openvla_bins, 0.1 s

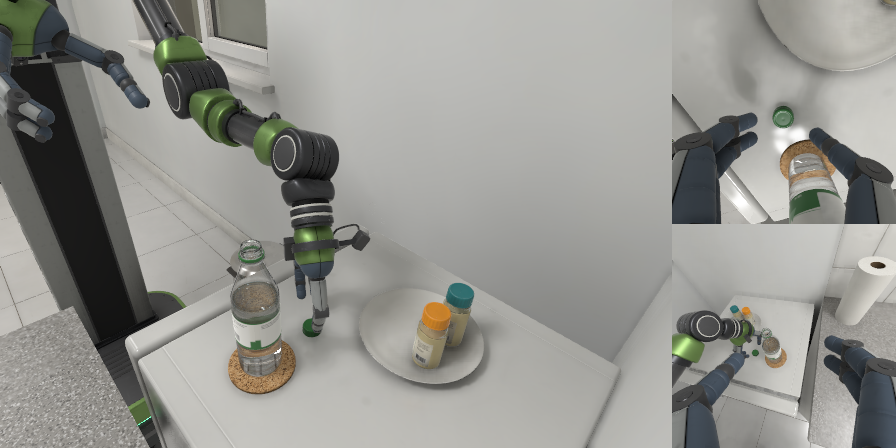R -254 -122 399, 67 75 3, -47 45 -76, 88, tips 0 -53 146, 12 52 147, -12 52 147. L -37 130 612, -5 84 54, 24 53 -81, 56, tips 0 37 145, 12 -37 147, -12 -37 147. Camera 495, 5 -84 -53

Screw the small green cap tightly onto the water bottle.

128 128 128 128 128 128 177 128 128 128 128 128 128 128 128 128 128 134 131 128 128 128 96 128 130 128 128 125 128 128 125 128
